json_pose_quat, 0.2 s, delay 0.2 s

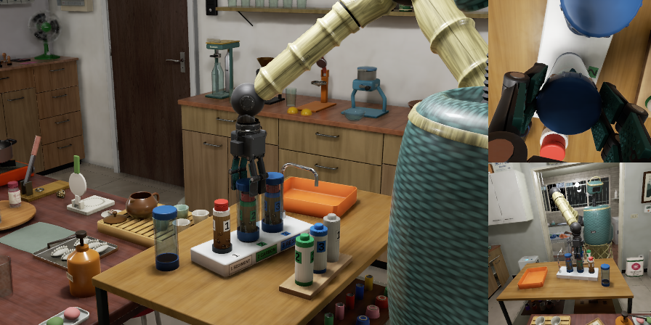R 726 -26 1084, 0 0 -100, -100 -5 0, 60. Base. Camera -454 936 1616, 74 -60 -29, -63 -78 -1
{"arm": {"position": [0.726, -0.026, 1.084], "rotation": [0.001, -0.725, 0.689, 0.001], "gripper": 0.060}, "base": [0.000, 0.000, 0.000]}

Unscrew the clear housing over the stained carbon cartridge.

{"arm": {"position": [0.725, -0.026, 1.083], "rotation": [-0.001, -0.833, 0.553, 0.002], "gripper": 0.050}}
